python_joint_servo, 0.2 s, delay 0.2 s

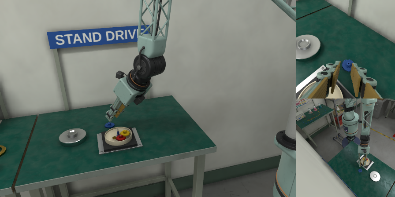R joints -60 45 127 -153 32 -5, 499 648 85, 50 38 -77, 60 -80 0, 31. Torso joints 153. Base. Camera -438 713 585, 88 -21 -42, -25 -97 -4
arm.servo_j([-1.049, 0.788, 2.221, -2.664, 0.565, -0.095])
arm.gripper.move(0.031)
torso.move(0.153)
base.move(0.000, 0.000, 0.000)

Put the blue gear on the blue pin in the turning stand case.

arm.servo_j([-1.017, 0.825, 2.164, -2.674, 0.551, -0.108])
arm.gripper.move(0.058)
